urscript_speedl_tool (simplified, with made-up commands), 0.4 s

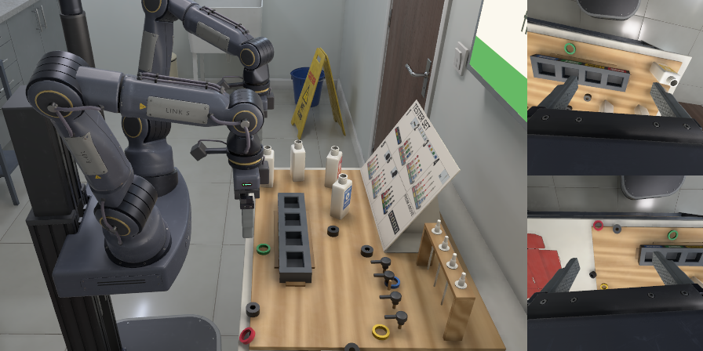R -37 599 805, -1 100 0, -9 0 100, 110. L -21 620 1190, -1 100 0, -9 0 100, 110. Base. Camera 907, 0 53 85, 100 0 0

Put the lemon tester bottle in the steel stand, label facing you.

right: speedl(in_tool([0.008, 0.006, -0.004, 0.00, -0.01, 0.00]), a=5)
right: rq_move(0)
left: speedl(in_tool([0.008, 0.005, -0.002, 0.00, -0.01, 0.00]), a=5)
left: rq_move(0)
set_base([-0.003, 0.002, 0.000])
